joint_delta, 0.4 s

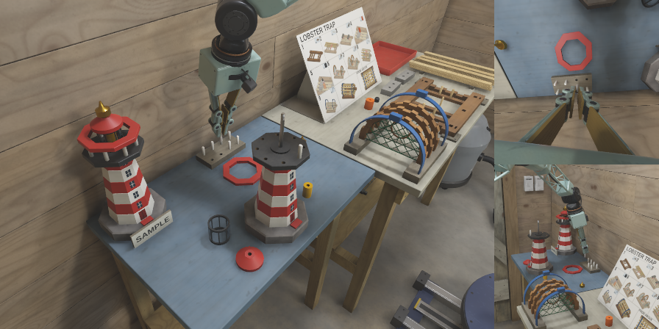R joints -31 63 62 -15 44 55, 979 509 119, 26 -5 -96, 23 97 1, 6. Torso joints 179. Camera 375 1061 664, 52 -57 -64, -74 -67 0

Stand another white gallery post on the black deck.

R468424586518482404494
